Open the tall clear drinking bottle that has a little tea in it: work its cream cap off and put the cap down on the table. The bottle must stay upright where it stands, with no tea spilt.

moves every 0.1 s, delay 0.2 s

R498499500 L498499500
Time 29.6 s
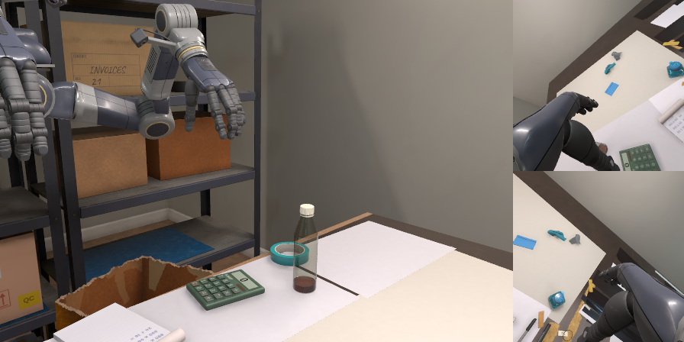C513 R436518369500600500568500426096t515488623i521606624m504606625r487607622l472604602e352494355 L480527456500600500433500574096t515512623i521394624m504394625r487393622l472396602e438529527

hold
Li501500500r500511501l500502501
Li502500500m501500500r500542494l502524507
Li502500500m502500500r502563467l506554496
Lr503549448l507560468
Lr502521458l504536455
Ll501510466
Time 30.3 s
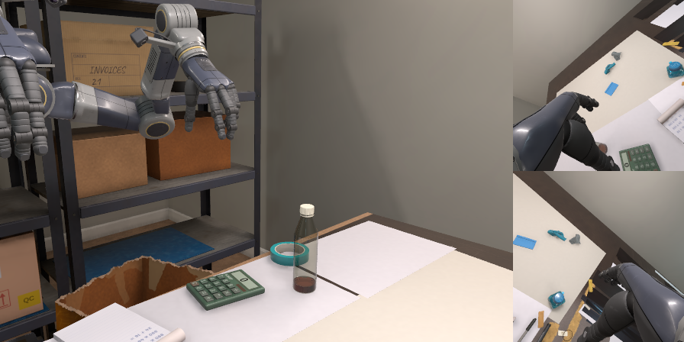C513 R436517369500600500568500426096t515488623i521606624m504606625r487607622l472604602e352494355 L480527456500600500433500574096t515512623i523395624m505394625r489451601l476440605e438529527

Ll500500487
Lr500500498
Lr500500498l501500498
Ri501500500r500489501l500498501 Lr500500498
Ri502500500m501500500r500458494l502476507 Lr500500498
Rm502500500r502437467l506446496 Ll500499499
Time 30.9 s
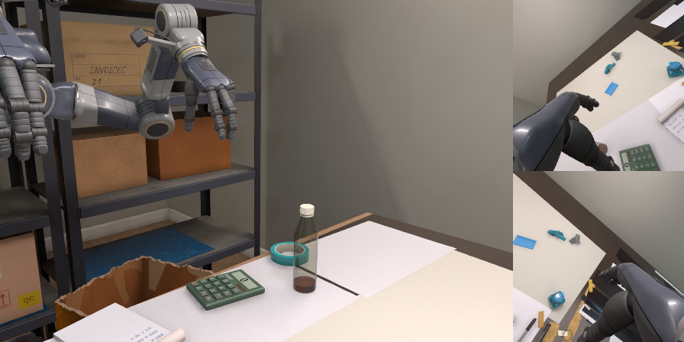C513 R436517369500600500568500426096t515488623i521606624m504606625r487607622l472604602e352494355 L480527456500600500433500574096t515512623i523394624m506394625r490461569l479462562e438529527

Rm502500500r503451448l507440468 Lr500499499
Ri501500500l505464455 Lr500499499l500499499
Rl501490466
Rl500501485
Rt500501500i500499500m500499500r500501495 Lt500499500i500502500m500501500
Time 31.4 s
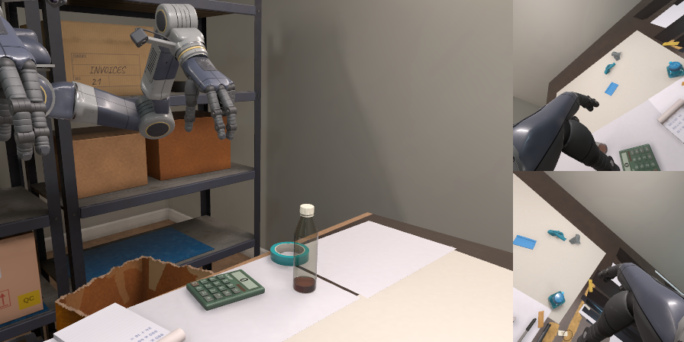C513 R436517369500600500568500426096t515488623i523605624m506606625r490539574l479538576e352494355 L480527456500600500433500574096t515512623i523394624m506394625r490460567l479461560e438529527

R500504503502500498500t500509501i500492501m500491500l500501497 L502501501t500491501i500512501m500509500
R502512507504500495500t500511501i500492501m500489500 L508503503t500488501i501515501m500512500
R504520511506500493500t500507501i500493501m500495500 L513506505500501500500t500486501i501513500m500512500
R506525514508499492500t500501500i500499500 L517508507t500489500i500512500m500512500
R508530517510499490500t500512501i500493501m500494500r500500498l501500499 L521510508t500490500i500505500m500512500
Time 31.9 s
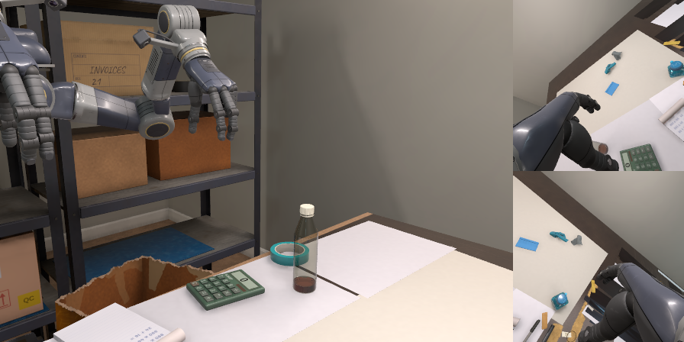C513 R437520371503600503568500426087t515496624i524598625m506598625r490540566l478539560e352496354 L482528457500600500432500574085t515504624i523406625m506402625r490460567l479461560e438529527

R509534519512499488500t500501500i500501500m500499500r499500500l501500500e494531491 L523511509500501499500t500495500i500505500m500510500
R510536521513499487500t500514501i500494501m500493500r500500499l500500499 L525512509t500495500i500504500m500505500
R511538522513500487500t500495499i500501499m500501500r500500501l500500501 L526513510500501499500t500496500m500503500
R512539523513500487500i500501499 L527514510500501500500t500501500i500501500m501500500e503499496
R513539524513499487500t500492499 L527514510500501500500t501487499i499507500m500508499r500500498l500500499
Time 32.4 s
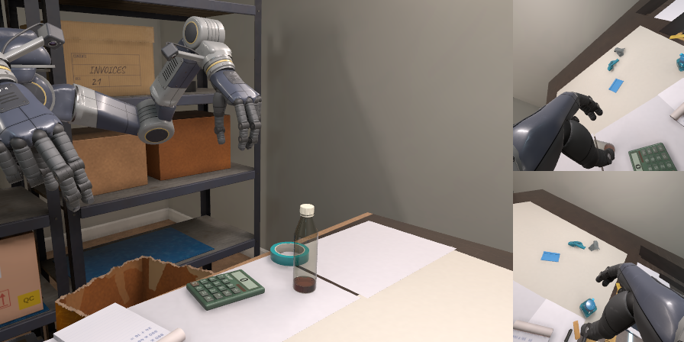C513 R444537381522595522569501428075t515504625i524594626m506594625r490540565l479539559e349513349 L494534461500600500434500575058t515491624i524418625m506418625r490460567l479461560e438532525

R513538524513499486500 L527514510500502499500t500499500i500501500m500501500r500500499
R513538523513499486500e492543508 L526515510t501486498i500506499m500506498r500500498l500500499
R514538524513499487500e493542512 L526515509t499504500i500497500m500497500r500500501l500500501
R515538525513500487500e494543517 L526515509500501499500i500497500
R517537526513500486500e495543523 L525516510m500496501
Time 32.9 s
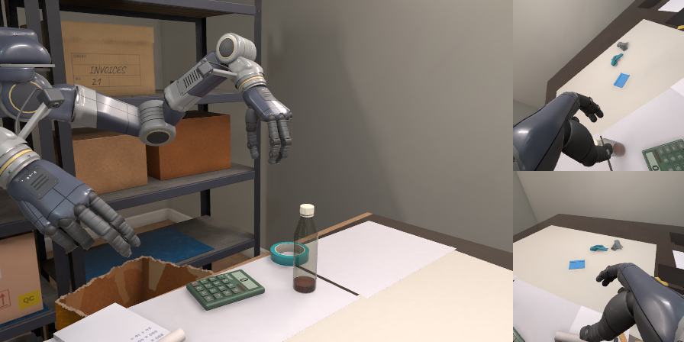C513 R452558395543579544570501429081t515499624i524595625m506595625r490540566l479539560e345536351 L510543466499600500436500577044t516482624i523423625m506423625r490460565l478461559e440533522

R518535526513499486500e495541527 L524517510500501499500
R518533526513499486500e497538532 L523518509500501499500l501500500
R518532527512500487500e500536537 L522519508500501500500
R518528525511500488500 L518519507500501500500
R518522522510500489500 L514518505500501499500
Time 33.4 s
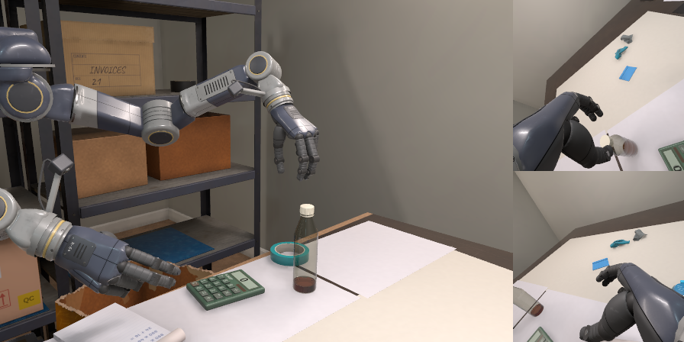C513 R463577409559552561572501430081t515499624i524595625m506595625r490540566l479539560e342558364 L524552471500600500438500578051t515486624i523420625m506420625r490460566l478461560e444532517

R515516518508500491500 L509516503
R512512515507500493500 L504514502
R508506510 L500509501
R503502504502501498500
hold
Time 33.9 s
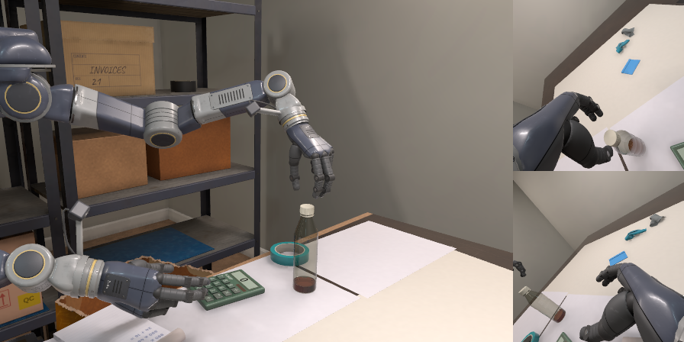C513 R473587421566530569573500431081t515499624i524595625m506595625r490540566l479539560e344571384 L532563474500600500439500579052t515487624i523420625m506420625r490460566l479461560e446533513

R498499499500500500500
hold
L499499500500501500500
hold
hold
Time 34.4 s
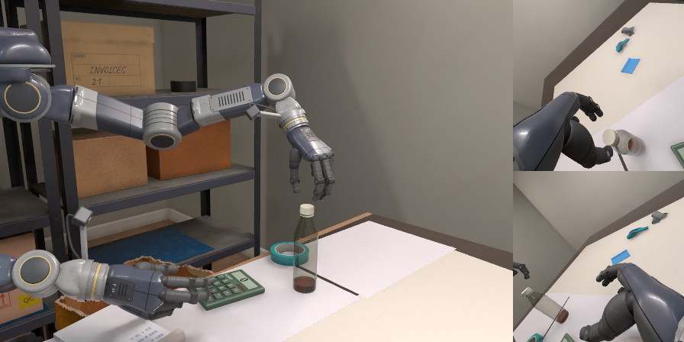C513 R474588423566527570572500431081t515499624i524595625m506595625r490540566l479539560e345572387 L532564474500600500439500579052t515487624i523420625m506420625r490460566l479461560e446533513

R499499500
hold
L497498500
L496498500
hold
hold
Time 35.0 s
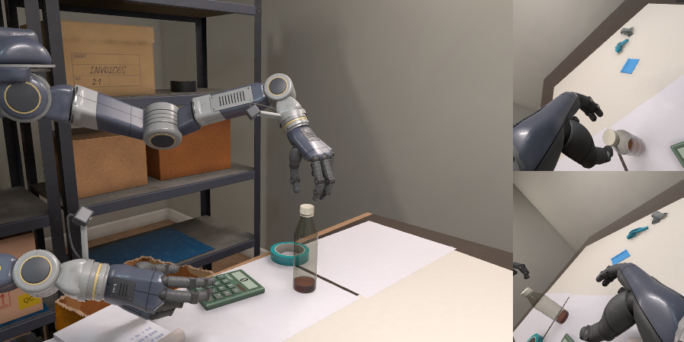C513 R474588423566528570572500431081t515499624i524595625m506595625r490540566l479539560e345572387 L532563474500600500439500580052t515487624i523420625m506420625r490460566l479461560e446533512

L498498500
hold
Lt500497500i500502500m500502500
L499502501t501495500r500500499l500500499
L499507503t500498500r500500499
L499511503t500495500i500503500m500503500
L499513503t500501500i500501500m500501500r500500501
L498513502r500500501l500500501
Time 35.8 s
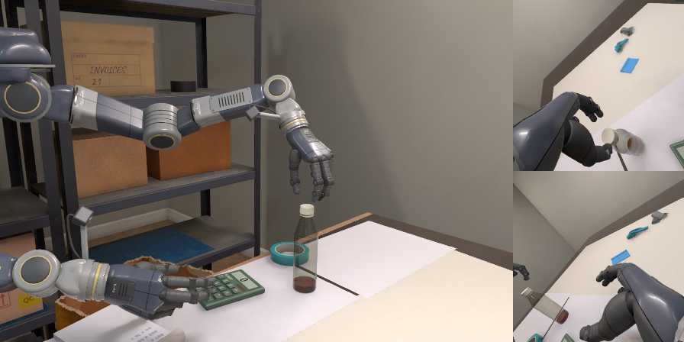C513 R474588423566528570572500431081t515499624i524595625m506595625r490540566l479539560e345572387 L532565474500600500439500580047t515483624i523422625m506422625r490460566l479461559e446534513

L498511501i500499500m500499500
L498508500
L498507500
hold
L498500500
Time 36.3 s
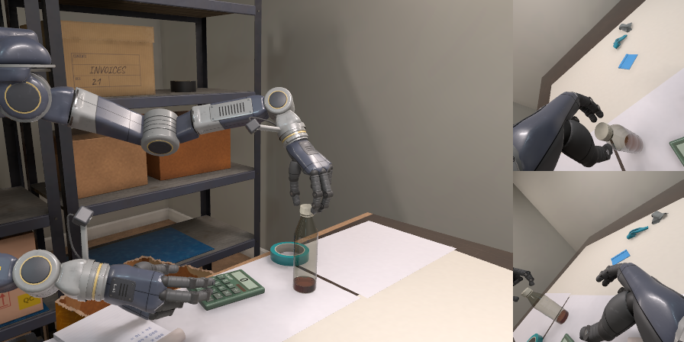C513 R474588423566528570572500431081t515499624i524595625m506595625r490540566l479539560e345572387 L532572475500600500439500580047t515484624i523423625m506423625r490460566l479461560e445537512

Lt500497500i500503500m500503500
Lt500488500i500511500m500511500
Lt500488500i500512500m500512500
Lt500493500i500507500m500507500
Lt500497499r500500499l500500499
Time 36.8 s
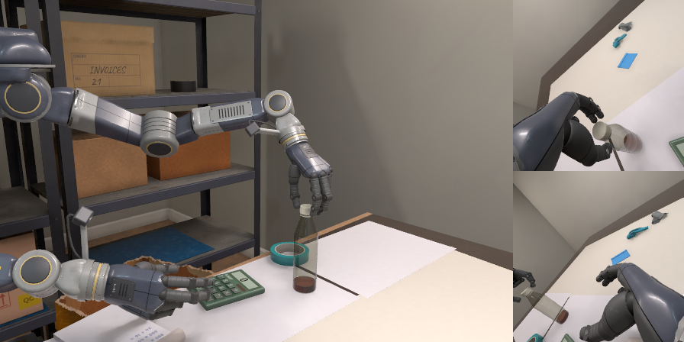C513 R474588423566528570572500431081t515499624i524595625m506595625r490540566l479539560e345572387 L532573475500600500439500580038t515480624i524427625m506427625r490460566l479461560e444538512

Lt501491497i500503499m500503498r500500497l500500497
Lt501484496i499506498m500506497l501500497
Lm500507497r500500497
Lt500491498i499505499m500506498r500500497l501499498
L498496500r500500497l501500498
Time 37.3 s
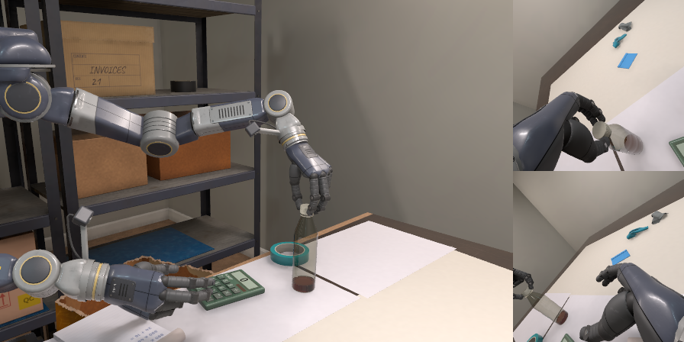C513 R474588423566528570572500431081t515499624i524595625m506595625r490540566l479539560e345572387 L532573475500600500439500580024t515472624i524434625m506433625r490460564l479461557e444538512

L498493499r500500497l500500498
L495491494r500500497l500500498e501495502
L491491488
L487491483t501490497r500499497l500499498
L482493479t501488497m500507498l500499498
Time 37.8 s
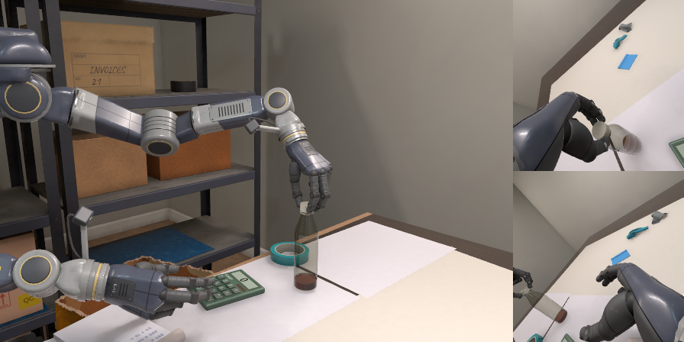C513 R474588423566528570572500431081t515499624i524595625m506595625r490540566l479539560e345572387 L531571474500600500439500580024t515472624i523434625m506433625r490460560l479460554e444537513

L477494476t501486496i499506498m500508497
L473496474i499507498r500499499l500499499
L471497473t501485496m499509497l500499499
Rt500502500i500498500m500498500 L469498473r499498499e493510503
R501500503t500506501i500497501r500500499l500500499 L468499473e493509503
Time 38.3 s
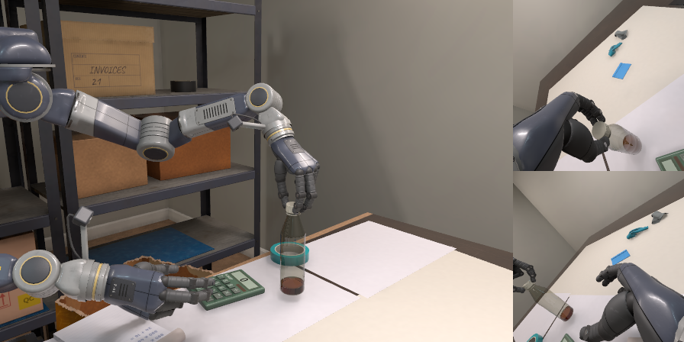C513 R474588423566528570572500431081t515499624i524595625m506595625r490540566l479539560e345572387 L521568463500600500439500579023t515472624i523435625m506433625r490459557l478459552e441542515

R505501507t500502500i500498500r500501500 L467500475
R508502511r500501500 L467501476
R510503513r500500501 L467501477
R511503513t500499500i500501500l500500501 L469502479
R512503513 L471503482e496507499
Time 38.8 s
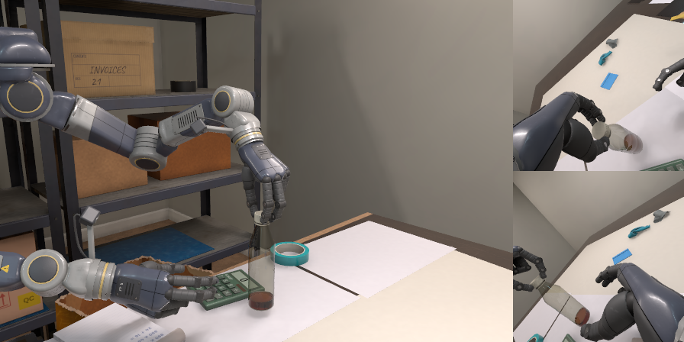C513 R476589425566527570572500431076t515502625i524592625m506593625r490541566l478539559e347571391 L504568448500600500439500579023t515472624i523435625m505433625r490457556l478458551e437549516

R511503513 L475503484e496506500
R509503512r500500499 L478504486e497506498
R507502509l501500500 L482504488
R506502508 L485504490
R505501507 L491503494
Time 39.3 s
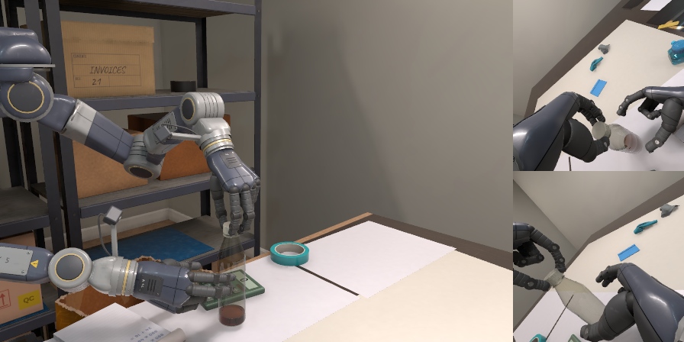C513 R483591432566528570573500431077t515501624i524593625m506593625r490540567l478539560e354569403 L490570439500600500439500579023t515472624i523435625m505433625r490457556l478458551e434554516

R503501506 L496504498
R501500504
hold
hold
hold
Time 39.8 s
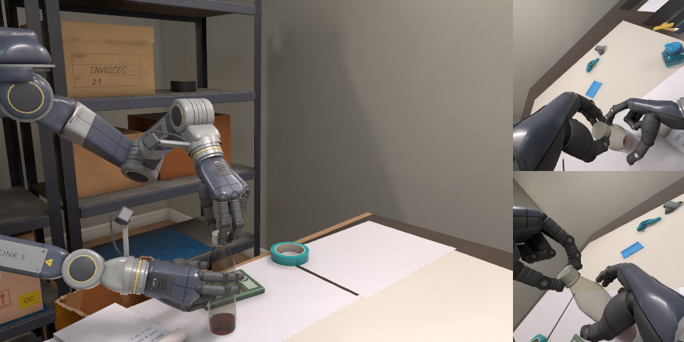C513 R486593436566528570572500431077t515501624i524593625m506593625r490540566l479539560e357566410 L487573436500600500439500580023t515472624i523435625m505433625r490457556l478458551e432556515

Lt500485496
hold
R498498500
R497497500
hold
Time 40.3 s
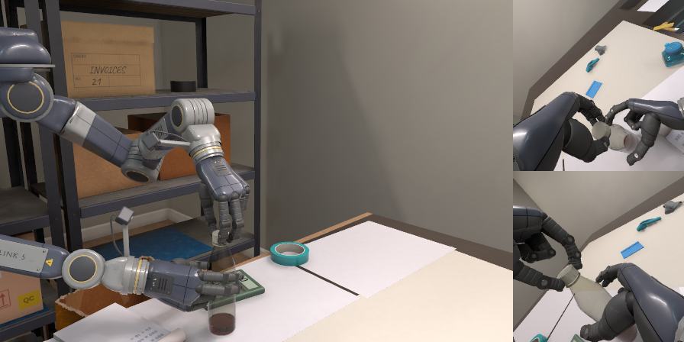C513 R486593436566528570572500431077t515501624i524593625m506593625r490540566l479539560e357566410 L487573436500600500439500580023t515472624i523435625m505433625r490457556l478458551e432556515

hold
hold
R498499500
hold
hold
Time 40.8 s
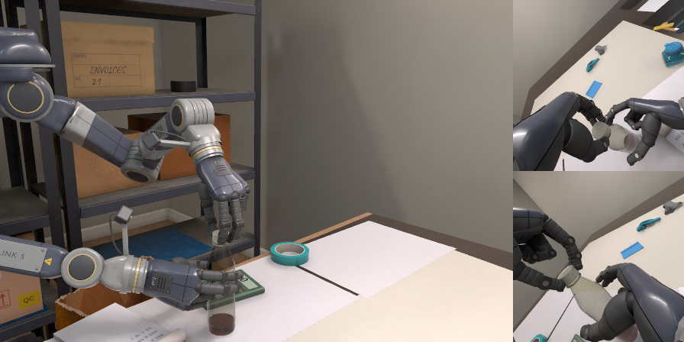C513 R486592436566528570572500431077t515501624i524593625m506593625r490540566l479539560e357566409 L487573436500600500439500580023t515472624i523435625m505433625r490457556l478458551e432556515

R499500500t500505500i500494500m500494500 Lt500490498i500504499m500506498
R500500500t500512500i500488500m500488500 Lt500498500i500501500m500501500
Ri500488500m500488500 Lt500501500i500499500m500499500
R499499500t500504500i500495500m500495500 Lt500502500i500497500m500497500
R498503499t500503500i500495500m500495500 L500499501497501503500t500503500i500496500m500497500
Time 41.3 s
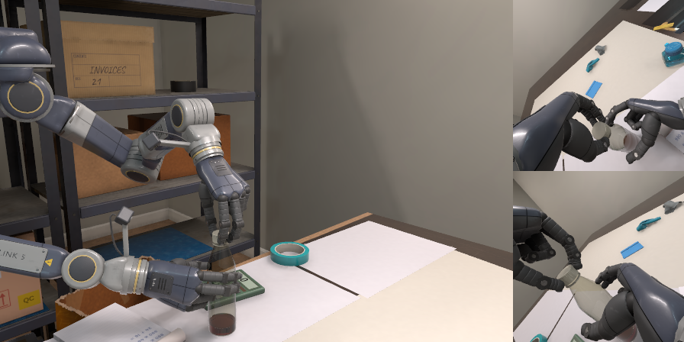C513 R486593436566528570572500431066t515506625i524587625m506587625r490540566l479539560e357566410 L487573436500600500439500580024t515473624i524435625m505433625r490457556l478458551e432556515

R498508499t500503500i500495500m500495500 L502499501495503507500t500505500i500495500m500495500r500500501l500500501
R499511499i500495500m500495500 L503499502493504511500t500509500i500490500m500491500r500500503l501502503
R499510500t500499500i500499500m500499500 L502499502491505513500t500508500r500501503l501503504
R498507501t501521496i499491498m500491497r500500499l500500499 L502500501490506514500m501495500r500502506l500501504
Rt503543487i498480495m500481493r500500497l500500497 L501500501491506514500l500501503
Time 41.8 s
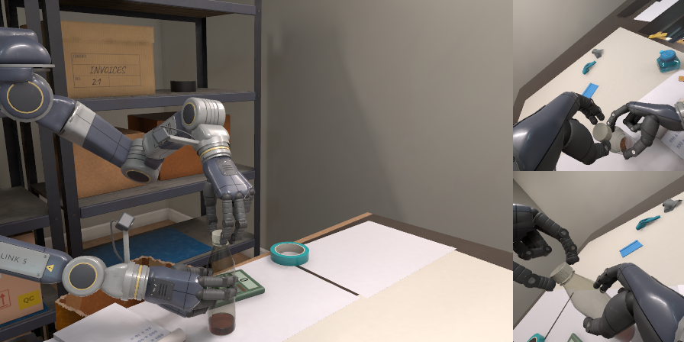C513 R487596435566527570572500431050t515513625i524577626m506577626r490540566l479539560e358564412 L487573436490599493442499582038t515480624i524427625m506426625r490458557l478459552e433556514

Rt506556476i497472492m499473489 L501499501491505514500r500500504
Rr500500497l501500497 L501500501492505514500r500500502l501500502
Rt505553475i497469490m499470488r500500497 L502500501492506514500r500500502l501500502e510492491
Ri498469490r500500497l501501498 L502500500492506514500r500500502
Rr500500497l500500498 L501500501493505515500l500500502
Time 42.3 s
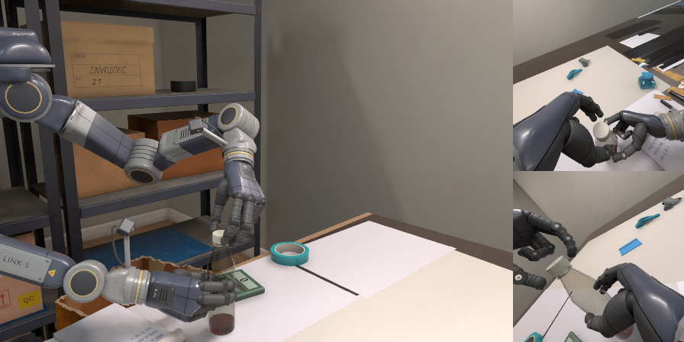C513 R487598436566527570572500431041t516519624i523575625m506575625r490540563l479539557e359564413 L488573436463590480451500587049t514485624i524422625m506421625r490459564l478461557e436555510

L501501500493505514500
Rt505554474i497471491m498473489r500501497l500500498 L501500500494504512500
L499500500496503509500
L498499500498502505500
Rr499501499l500501499
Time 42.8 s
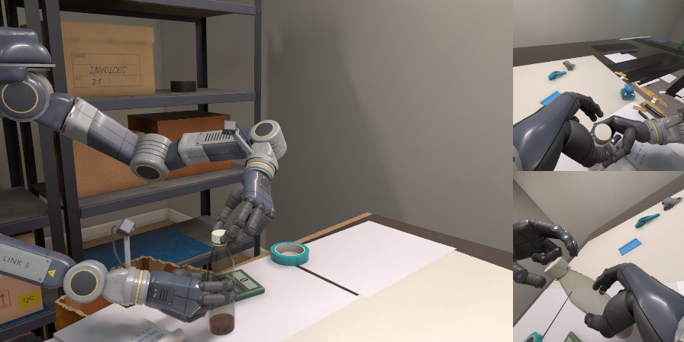C513 R487598436566528570572500431041t516518624i524574625m507574625r490540559l479540554e359563413 L489573436438574473460500592049t515485624i524422625m506421625r490459566l478461560e442551503

hold
hold
Rr500501499l500501499
L499500500
hold
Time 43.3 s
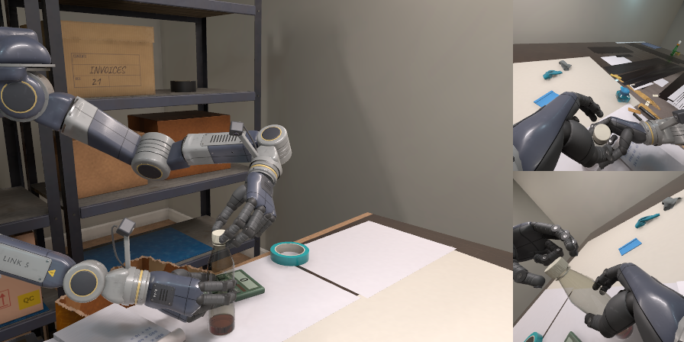C513 R487598436566528570572500431041t516518624i525574625m506574625r490542557l478541552e359563413 L488573436434570473462500592049t515485624i524422625m506421625r490459566l478461560e443550502

L499500500
hold
hold
hold
R498504499
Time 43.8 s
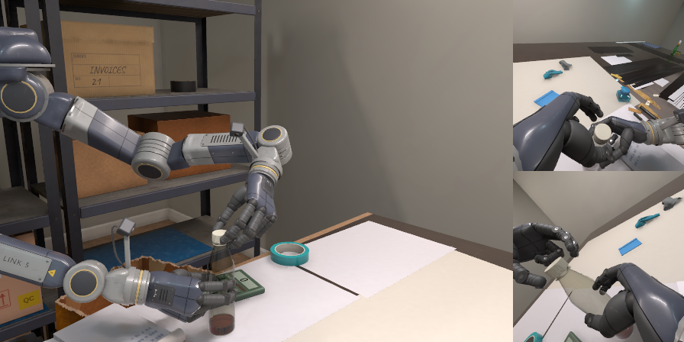C513 R487598436566528570572500431041t516518624i525574625m506574625r490542556l478542551e359563413 L489573436435571473462500592049t515485624i524422625m506421625r490459566l478461560e443550502

R498509499
R497513500
R496516500
R496516501 L500500500
R495516501t503554473r500501500
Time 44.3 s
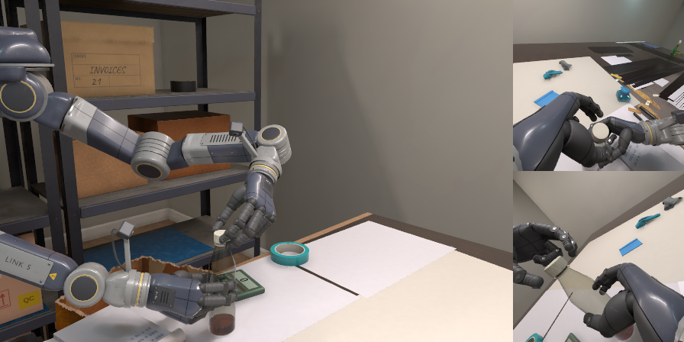C513 R487598435567526570572499431041t518518624i525574625m507573625r490542556l478542551e362561414 L488573436435571473462500592049t515485624i524422625m506421625r490459566l478461560e443550502

hold
hold
L502500501t500498500i500502500m500503500
L503499501t501489499i500505500m500505499r500500499l501500499
L502499500t500497500i500503500m500503500r500501500l501500500
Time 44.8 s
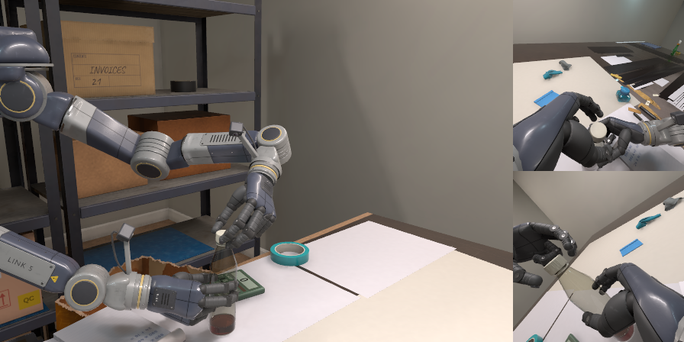C513 R487599435567525570572498431040t520518624i526574625m507573625r490543556l478542551e363558414 L488573436435571473462500592049t515485624i524422625m506421625r490459566l478461560e443550501

Lt500491500i500509500m500509500
Lt501488498i499506499m500506499l500500499
Lt504464487i498518496m499517494r500500497l500500498
Lt500504501i500503501m500504501r500499500l500500501
Lt501491498i500504500m500506499l500500501
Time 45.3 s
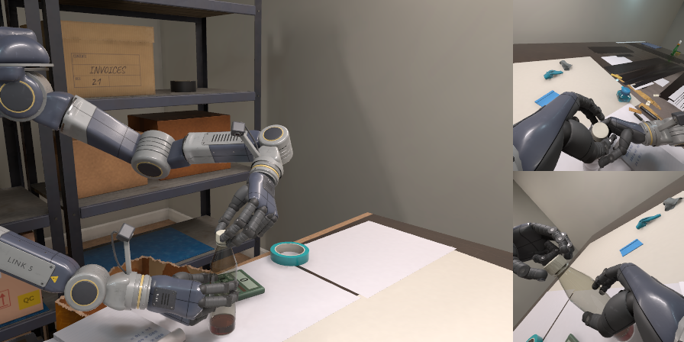C513 R487599435567525570572498431040t521519624i526574625m507573625r490543556l478542551e363558414 L489573436435571473462500592028t515474624i523431625m506430625r490460566l479461559e444549501

Lt504467486i498515495m499517493r500499499l500500499
L500500500t508447467i497525489m499525486r500500497l501500497
Lt509447464i497526488m499527485r500500497
L500500500500499500500t509446463i496529487m497530485r500500497l501499497
L499499501500494500500m495530484r500500497
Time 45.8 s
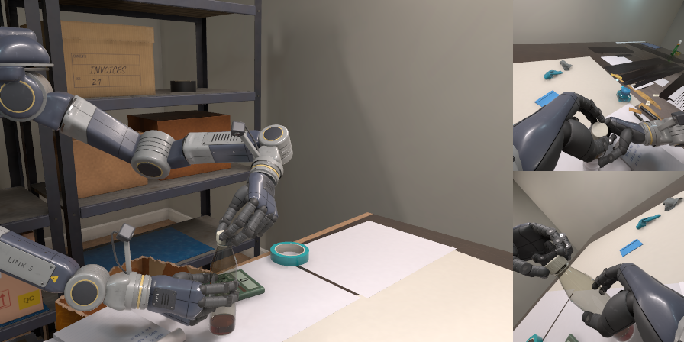C513 R488599435567525570572498431040t521519624i526574625m507574625r490543556l478542551e363558414 L489573436435571473462500592022t515471623i523435625m508433624r490459564l479461558e444549501

L500502503501488500500i495518492m500534481l500500498
L500502503501485500500i495517492r500500497l500500498
L499502503501484500500e482516517
L499502502501483500500t512450465i494514493m499537479r500499497l500499498
L499502503501483500500t513451465m499538478l500499498
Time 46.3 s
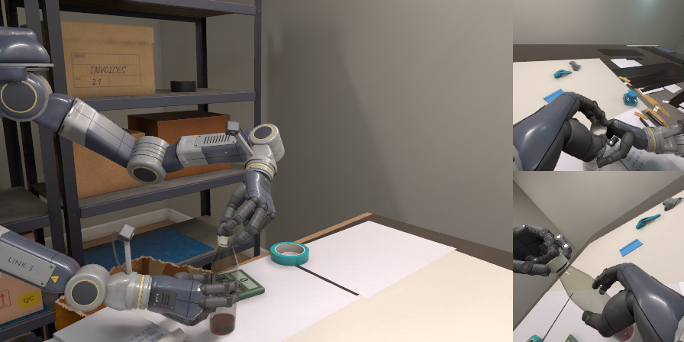C513 R488599435567525570572498431040t521520624i526576626m507574625r490543556l478542551e364558414 L489572437439571464450501586015t513466622i526445622m506429626r490459560l479460554e439554505

L500503503501482500500
L500503503501481500500t515453466m498540476r500499499l500499499
L500503503502481500500
L501503503502482500500t517455468m497542475r499499499
L501503502501488500500m497543474r499499499
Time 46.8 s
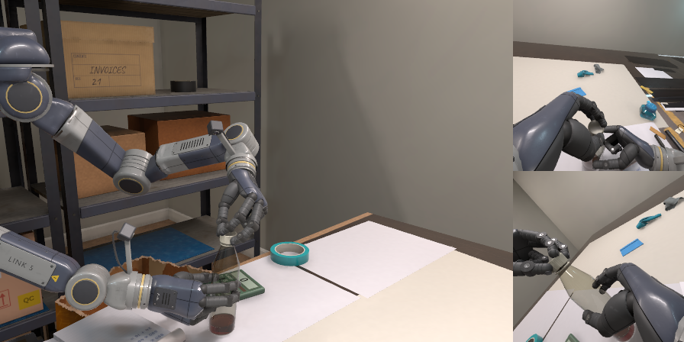C513 R488599435567525570572498431040t522521624i526577626m507576626r490543556l478542551e364558414 L489572437453570447426501567013t509463621i524445622m507426627r490458557l478459551e428563512

hold
Lt518457469i496514493m497545473
hold
L502503501501497500500
L501504502501491500500e491504503
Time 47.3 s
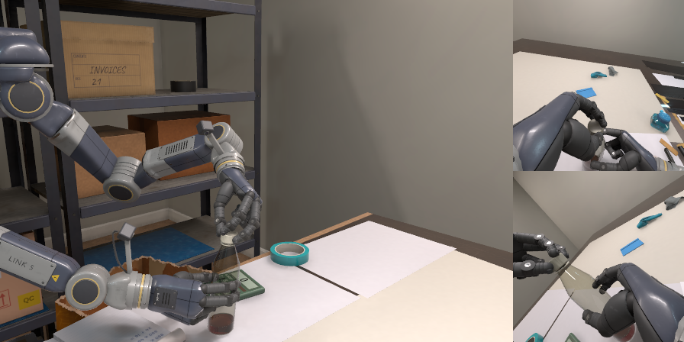C513 R488599436567525570573498432040t522521624i526577626m507575626r490543556l478542551e364558414 L488572437461570440417501555012t509461620i524445622m507424627r490457556l478458551e422567512

L500506503501485500500t519457469m497545472
L499507503501483500500
L499508503502482501500t514455467i496513495m497547470
L497506503501482501500t503462470i495522490m499520491
L496503503501483500500t502473478i495530485m500507500
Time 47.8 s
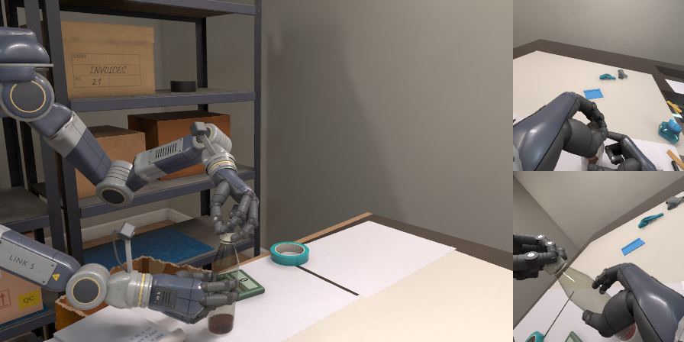C513 R487599438566526571574497432041t521517624i526573626m507573625r490543556l478542551e364558414 L489573437472570435409501541000t522453618i524445621m506445619r490457556l478458551e416571513

L496503503501483500500t502476481i495534484m500506501
L497505502501486501500t503476480i495535483m499510495
Lt503475479m499513492
Lt503474477i493536482m499514491
R501501499500500500500 L501501499500500500500t503473476i493537481
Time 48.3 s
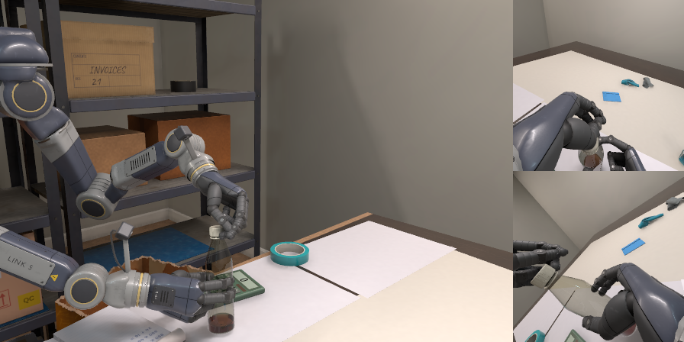C513 R486599438566525570573497432041t518513624i526568625m507570624r490543556l478542551e363559415 L488574437492571430401501512000t520439613i524437626m505455618r490457556l478458551e406578509

R501501499 L501501499i493538481m499513491
hold
Lt506478479i493526486m499508495
Lt506479480i495521487
Lt505480481i496521487m498507495
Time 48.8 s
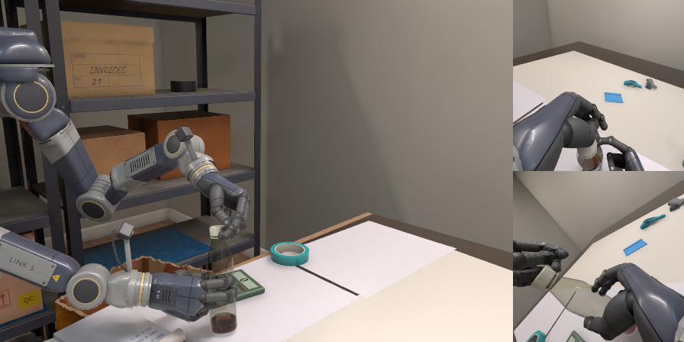C513 R487598438566525571574495432041t515513624i525568625m506571624r490543556l478542551e363559415 L489574437493571430401501511000t516434611i523451622m505462615r490457556l478458551e406578508

L498498499t503486487i497516490m498503497r500500501l500500501
L500494497t499505503i501505497m499493503r500501504l501502503
L500490497t497532513i504488502m500477509r500502508l501503505
L499487497t495533515i504488503m499478510r500501505l501502507
L499487498t495539513i504483503m497473508
